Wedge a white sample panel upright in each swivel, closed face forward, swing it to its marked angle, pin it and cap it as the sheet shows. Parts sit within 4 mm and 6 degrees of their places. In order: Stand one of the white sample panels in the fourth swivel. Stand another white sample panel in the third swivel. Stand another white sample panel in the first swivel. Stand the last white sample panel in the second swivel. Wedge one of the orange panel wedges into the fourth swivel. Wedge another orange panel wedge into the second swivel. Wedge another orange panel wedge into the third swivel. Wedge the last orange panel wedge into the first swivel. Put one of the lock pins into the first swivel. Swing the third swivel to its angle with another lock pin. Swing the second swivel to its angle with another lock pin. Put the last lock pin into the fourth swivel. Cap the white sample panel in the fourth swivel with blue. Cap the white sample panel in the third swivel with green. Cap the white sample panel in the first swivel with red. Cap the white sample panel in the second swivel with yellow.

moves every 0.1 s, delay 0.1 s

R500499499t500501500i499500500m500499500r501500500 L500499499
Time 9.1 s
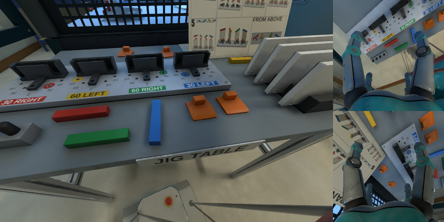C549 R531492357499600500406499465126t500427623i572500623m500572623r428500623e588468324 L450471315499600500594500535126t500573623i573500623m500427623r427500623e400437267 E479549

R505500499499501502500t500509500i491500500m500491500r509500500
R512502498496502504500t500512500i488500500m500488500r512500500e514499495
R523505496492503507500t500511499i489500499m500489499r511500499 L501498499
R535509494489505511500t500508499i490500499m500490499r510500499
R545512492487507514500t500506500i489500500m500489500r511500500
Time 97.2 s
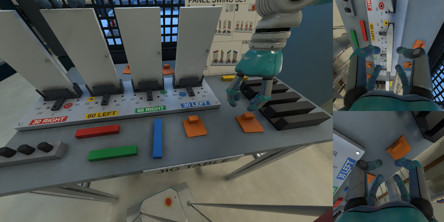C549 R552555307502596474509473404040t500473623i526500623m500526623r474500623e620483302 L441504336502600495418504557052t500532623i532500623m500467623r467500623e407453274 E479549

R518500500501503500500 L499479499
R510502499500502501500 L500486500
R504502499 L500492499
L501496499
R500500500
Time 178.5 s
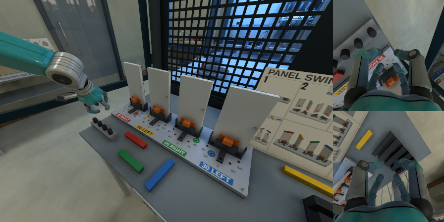C537 R598541257499600501439500421036t500476623i525500623m500525623r475500623e632484193 L420572357495592539405483527036t500525623i525500623m500475623r476500623e369483303 E525537

L483495487482479484500
L486497489483479484500
L490499493487482485500
L495501496492487489500
L498503498495492493500
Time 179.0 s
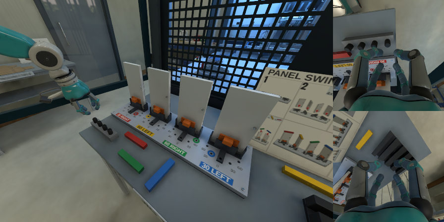C537 R598541257499600501439500421036t500476623i525500623m500525623r475500623e632484193 L413571351511598514401512495036t500525623i525500623m500475623r476500623e366477300 E525537

L500502499497496495500
L500501499498498497500
hold
hold
hold
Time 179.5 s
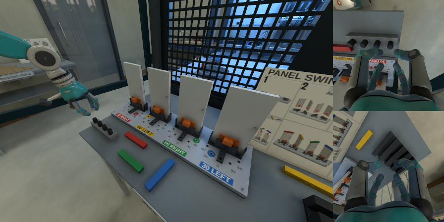C537 R598541257499600501439500421036t500476623i525500623m500525623r475500623e632484193 L413572351518598510403520485036t500525623i525500623m500475623r476500623e365478300 E525537

hold
hold
L499506499t500498499i496500499m500504499r503500499
L499514498t500491497i487500495m500513495r512500495e503507503
L500519498t500497499i495500498m500505498r505500498
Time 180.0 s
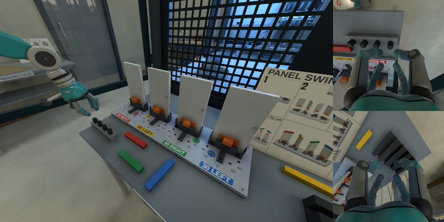C537 R598541257499600501439500421036t500476623i525500623m500525623r475500623e632484193 L413574350518598510403520485033t500523623i523500623m500477623r477500622e366480300 E525537

L500519500t500492497i488500495m500512495r512500495
L500519499t500504502i506500503m500494503r494500503
L500517499
L499512499m500492503
L499507500
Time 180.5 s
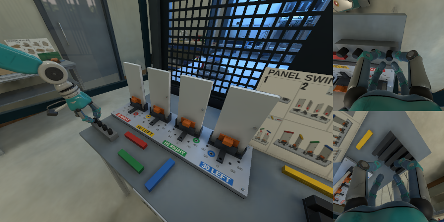C537 R598542257499600501439500421036t500476623i525500623m500525623r475500623e632484193 L413585350518598510403520486029t500522623i520500623m500480623r479500622e368486301 E525537

L500502500
hold
hold
Lt500495500i495500500m500505500r505500500
hold
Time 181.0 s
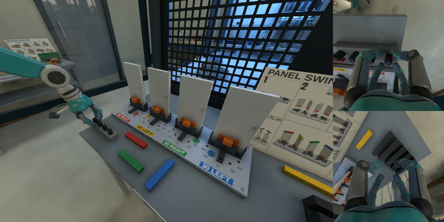C537 R598542257499600501439500421036t500476623i525500623m500525623r475500623e632484193 L413586350518598510403520486031t500522623i522500623m500478623r477500623e368487301 E525537

Lt500495500i495500500m500505500r505500500
Lt500495500i494500500m500505500r505500500
Lt500495500i495500500m500505500r505500500
Lt500495500i494500500m500505500r505500500
Lt500495500i494500500m500505500r505500500
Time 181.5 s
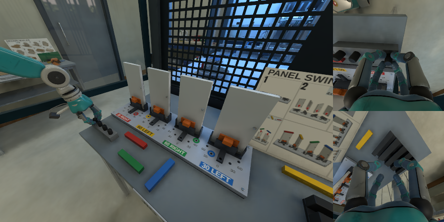C537 R598542257499600501439500421036t500476623i525500623m500525623r475500623e632484193 L413586350518598510403520486016t500514623i515500624m500485623r485500623e368487301 E525537

Lt500499499i497500499m500503499r502500499
Lt500487492i481500488m500519488r519500489
Lt500476483i467500473m500534473r533500474
Lt500470476i461500461m500539462r539500462
Li462500463m500538464
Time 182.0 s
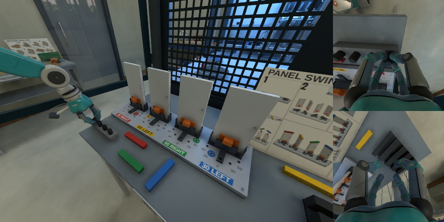C537 R598542257499600501439500421036t500476623i525500623m500525623r475500623e632484193 L413586350518598510403519485011t500512622i512500623m500487622r487500622e368487301 E525537

L500495500t500472477r538500464
L501490500t500472478
L501484500
L500480500500500501500
L506480504499500501500
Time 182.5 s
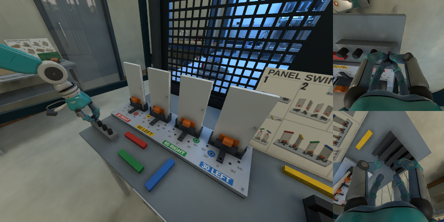C537 R598542257499600501439500421036t500476623i525500623m500525623r475500623e632484193 L413580350518598510403519485011t500511622i511500622m500487622r488500622e367483301 E525537

L517483510498500501500
L528488517498501501500
L536492522
L541494524
L543496525
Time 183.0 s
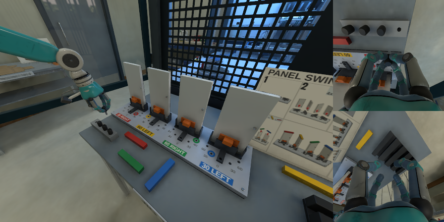C537 R598542257499600501439500421036t500476623i525500623m500525623r475500623e632484193 L426575358516598507403517486011t500511622i511500622m500487622r488500622e373486307 E525537

L542497523500500501500
L539498521
L531500517501500502500
L521503511501500502500e523505512
L512504505500499502500
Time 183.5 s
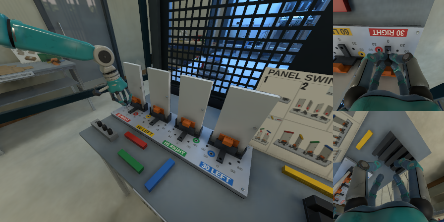C537 R598542257499600501439500421036t500476623i525500623m500525623r475500623e632484193 L447575370514599508402515486011t500511622i511500622m500487622r488500622e392495318 E525537

L505504502
L501503500500500501500
hold
hold
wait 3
L498502498
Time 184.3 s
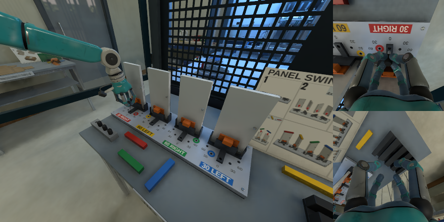C537 R598542257499600501439500421036t500476623i525500623m500525623r475500623e632484193 L448577371512599507402513485011t500511622i511500622m500487622r488500622e394496319 E525537

L498506498501500499500
L499508498
L499507499
L499505500
L500503500
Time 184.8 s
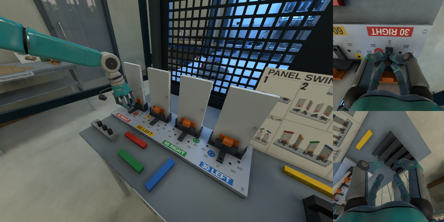C537 R598542257499600501439500421036t500476623i525500623m500525623r475500623e632484193 L448581370513599508402514485011t500511622i511500622m500488622r488500622e395498319 E525537

L501501499500498500500
L501500498500496500500
L502499497500494500500
L504498496500492500500
L505498496500490500500
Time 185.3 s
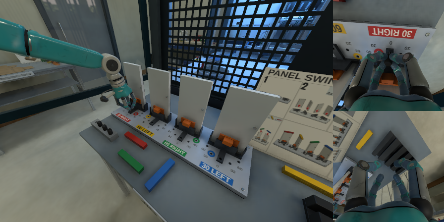C537 R598542257499600501439500421036t500476623i525500623m500525623r475500623e632484193 L449582370512599509404514477011t500512622i511500622m500488622r488500622e395498319 E525537

L507499495500487500500
L508499495500486500500
L507499496500486500500
L507498496500486500500
L507498497500486500500
